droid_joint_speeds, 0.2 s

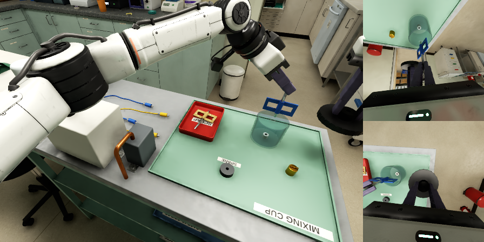R joints 108 44 -98 67 100 -99 -138, 557 -345 178, 0 0 -100, -33 -94 0, 35. L joints 93 -1 -80 53 104 -55 -25, 598 -200 208, 20 -72 -67, 96 26 0, 7. Torso joints 370. Camera 152 13 464, 72 12 -68, 16 -99 0

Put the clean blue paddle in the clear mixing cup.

[0.01, -0.01, 0.00, -0.01, 0.00, -0.02, 0.00, 0.81, -0.05, 0.04, -0.16, 0.05, 0.09, 0.15, -0.05, 1.00, -0.008]
